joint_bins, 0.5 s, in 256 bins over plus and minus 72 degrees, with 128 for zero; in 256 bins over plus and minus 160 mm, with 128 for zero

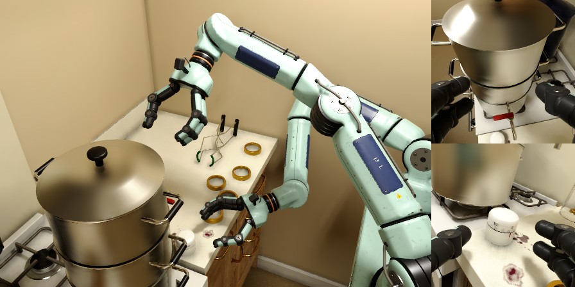R joints 18 69 34 129 -1 -70 44, 597 114 66, 70 68 -21, 71 -68 19, 82, tips 0 -53 177, 15 51 178, -15 52 178. L joints -53 73 -96 42 -29 116 124, 691 174 439, 14 78 -61, 99 -15 4, 83, tips 0 54 177, 15 -52 178, -15 -52 178. Torso joints 574. Camera 253 833 951, 34 -74 -58, -91 -42 -1

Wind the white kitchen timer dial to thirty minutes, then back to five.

128 128 128 128 128 128 128 138 128 128 128 128 128 128 128 128 128 131 140 134 125 134 141 143 141 128 128 128 128 128 128 128 128 128 128
